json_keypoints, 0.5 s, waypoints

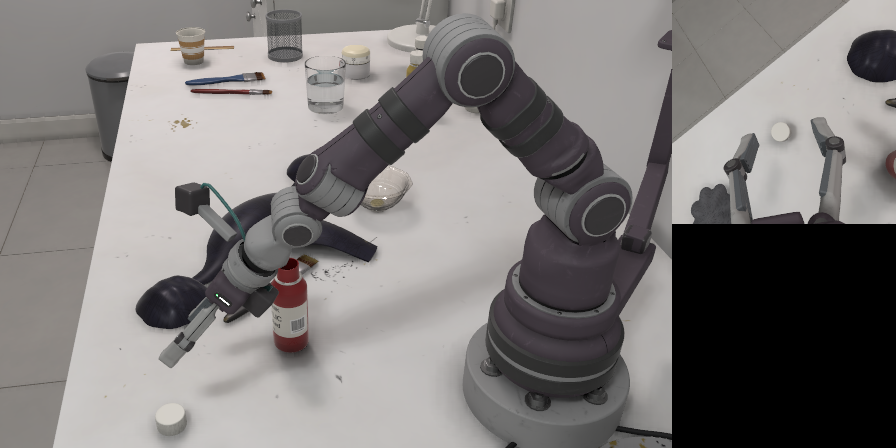R 286 240 112, 55 26 -79, 36 -93 -6, 54. Camera -153 594 594, 49 -68 -54, -81 -59 0
{"arm": {"points": [219.7, 208.2, 207.1, 272.8, 274.0, 114.2, 299.1, 205.0, 109.9]}}

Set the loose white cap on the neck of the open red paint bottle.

{"arm": {"points": [199.7, 218.1, 148.2, 254.1, 289.8, 60.6, 289.2, 224.6, 60.3]}}
